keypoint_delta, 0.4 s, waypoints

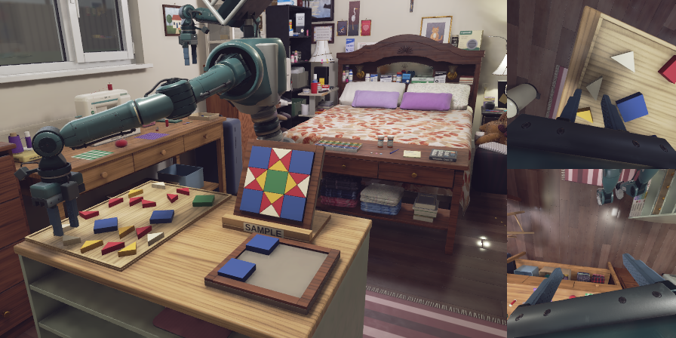R -285 81 1845, 0 100 0, -13 0 -99, 110. L -459 407 854, 0 100 1, 37 -1 93, 37. Base. Camera 461, -1 31 95, 100 3 0

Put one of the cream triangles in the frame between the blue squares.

R500500500 L494513502499500500500500500 B500500500
